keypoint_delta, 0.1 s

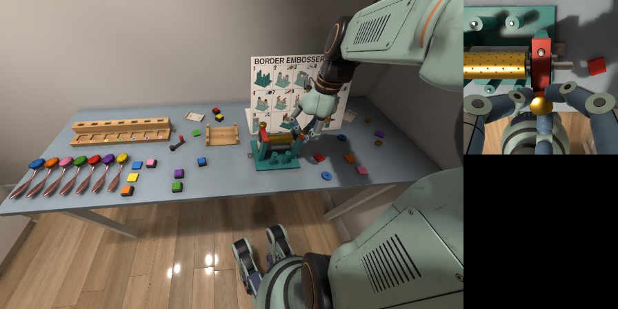R 236 361 362, -1 100 -2, 90 0 -43, 18, tips 0 -16 146, 16 4 145, -12 13 145. Base. Camera 507, 0 80 60, 100 0 0

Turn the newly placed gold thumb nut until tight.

R500499501497500502503500493t500529482i462488471m528472472 B500500500
